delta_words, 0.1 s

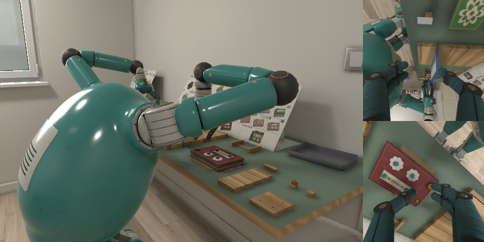R 80 286 948, 0 100 0, -96 0 29, 30, tips 0 -24 146, 12 23 146, -12 23 147. L -149 230 1219, 34 77 -54, 85 0 53, 62, tips 0 40 146, 12 -39 147, -12 -39 147. Base. Camera 378, 0 24 97, 100 0 0

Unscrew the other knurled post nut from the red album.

R left 17 down 15 away 16 cw 6 open 1t500500500i500500500m500500500 L right 0 tipaway 0 open 1t500500500i500500500m500500500 B500500500
